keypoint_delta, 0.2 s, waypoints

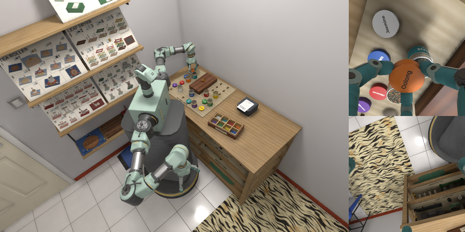R -95 1046 446, 0 100 0, 21 0 98, 142, tips 0 -82 147, 71 41 147, -71 41 147. L -1 1202 1571, 0 100 0, 99 0 14, 42, tips 0 28 146, 24 -14 146, -26 -16 146. Base. Camera 1306, -11 76 64, 99 14 0

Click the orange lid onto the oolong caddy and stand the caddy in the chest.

R502502496500500501500500501 L501498497486500498516501502t500474487i468518481m533521480 B574431577
